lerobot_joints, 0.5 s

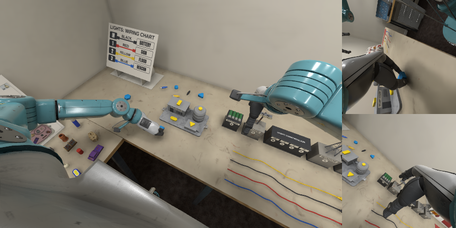R joints 78 22 -73 115 -138 102 -100, 463 -47 263, 0 0 -100, 100 0 0, 96, tips 15 -12 123, 21 106 124, 4 106 125. L joints 26 64 -57 98 113 -30 -110, 404 262 18, 46 -12 -88, 8 99 -10, 9, tips 15 -29 124, 15 -63 125, 7 -44 63. Torso joints 380. Base. Head 29 52. Camera 111 36 610, 55 30 -78, 48 -88 0
{"right_j1.pos": 77.5, "right_j2.pos": 22.4, "right_j3.pos": -72.6, "right_j4.pos": 115.4, "right_j5.pos": -137.8, "right_j6.pos": 102.4, "right_j7.pos": -100.5, "right_grip.pos": 100, "right_thumb_x.pos": 15.0, "right_thumb_y.pos": -11.9, "right_thumb_z.pos": 123.1, "right_index_x.pos": 21.2, "right_index_y.pos": 105.6, "right_index_z.pos": 124.3, "right_middle_x.pos": 4.0, "right_middle_y.pos": 106.2, "right_middle_z.pos": 125.3, "left_j1.pos": 26.2, "left_j2.pos": 64.1, "left_j3.pos": -57.4, "left_j4.pos": 98.0, "left_j5.pos": 112.7, "left_j6.pos": -30.0, "left_j7.pos": -110.2, "left_grip.pos": 10, "left_thumb_x.pos": 15.2, "left_thumb_y.pos": -29.0, "left_thumb_z.pos": 124.3, "left_index_x.pos": 15.2, "left_index_y.pos": -62.9, "left_index_z.pos": 125.5, "left_middle_x.pos": 6.6, "left_middle_y.pos": -43.9, "left_middle_z.pos": 63.0, "t1.pos": 380.4, "forward.pos": 0.0, "left.pos": 0.0, "turn_left.pos": 0.0, "pan.pos": 28.6, "tilt.pos": 51.5}

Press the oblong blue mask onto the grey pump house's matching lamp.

{"right_j1.pos": 77.5, "right_j2.pos": 22.4, "right_j3.pos": -72.6, "right_j4.pos": 115.4, "right_j5.pos": -137.8, "right_j6.pos": 102.4, "right_j7.pos": -100.5, "right_grip.pos": 100, "right_thumb_x.pos": 15.0, "right_thumb_y.pos": -11.9, "right_thumb_z.pos": 123.1, "right_index_x.pos": 21.2, "right_index_y.pos": 105.6, "right_index_z.pos": 124.3, "right_middle_x.pos": 4.0, "right_middle_y.pos": 106.1, "right_middle_z.pos": 125.3, "left_j1.pos": 26.0, "left_j2.pos": 63.8, "left_j3.pos": -57.3, "left_j4.pos": 97.6, "left_j5.pos": 112.8, "left_j6.pos": -30.1, "left_j7.pos": -110.6, "left_grip.pos": 0, "left_thumb_x.pos": 16.1, "left_thumb_y.pos": -38.3, "left_thumb_z.pos": 122.0, "left_index_x.pos": 16.8, "left_index_y.pos": -54.8, "left_index_z.pos": 123.1, "left_middle_x.pos": 6.5, "left_middle_y.pos": -43.9, "left_middle_z.pos": 62.9, "t1.pos": 380.4, "forward.pos": 0.1, "left.pos": -0.1, "turn_left.pos": 0.0, "pan.pos": 28.6, "tilt.pos": 51.5}
